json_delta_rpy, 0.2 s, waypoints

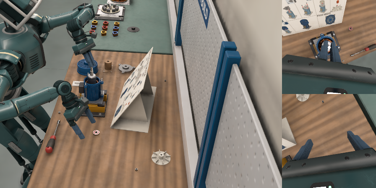R 429 -403 183, 48 -15 -87, -30 -96 0, 100. L 400 0 262, 42 -28 -86, -55 -83 0, 8. Base. Camera 616 -1591 1211, 2 82 -57, 100 1 6

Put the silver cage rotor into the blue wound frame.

{"right": {"position": {"x": -0.3, "y": 0.0, "z": 0.3}}, "left": {"position": {"x": -0.1, "y": 1.0, "z": -6.0}, "grip": 0.00}}
